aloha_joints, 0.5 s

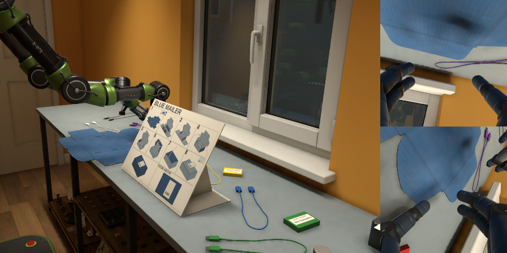R joints 3 29 61 6 -87 -64, 697 -155 73, 36 63 -69, 34 60 72, 39, tips 0 -29 145, 12 27 147, -12 27 146. L joints -26 29 60 -51 -81 -35, 726 41 95, 68 -1 -73, -10 99 -10, 83, tips 0 51 145, 12 -50 146, -12 -50 147. Torso joints 633. Base. Camera -60 -1471 533, 56 78 -28, 82 -57 2
[-0.462, 0.503, 1.039, -0.891, -1.418, -0.609, 0.66, 0.000, 0.051, 0.145, 0.012, -0.050, 0.146, -0.012, -0.050, 0.147, 0.056, 0.508, 1.071, 0.098, -1.524, -1.115, 0.31, 0.000, -0.029, 0.145, 0.012, 0.027, 0.147, -0.012, 0.027, 0.146, 0.633, 0.000, 0.000, 0.000]

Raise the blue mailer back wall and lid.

[-0.539, 0.403, 0.967, -0.922, -1.378, -0.456, 0.66, 0.000, 0.051, 0.145, 0.012, -0.050, 0.146, -0.012, -0.050, 0.147, 0.080, 0.568, 0.865, 0.102, -1.388, -1.145, 0.31, 0.000, -0.029, 0.146, 0.012, 0.028, 0.147, -0.012, 0.028, 0.146, 0.633, 0.000, 0.000, 0.000]
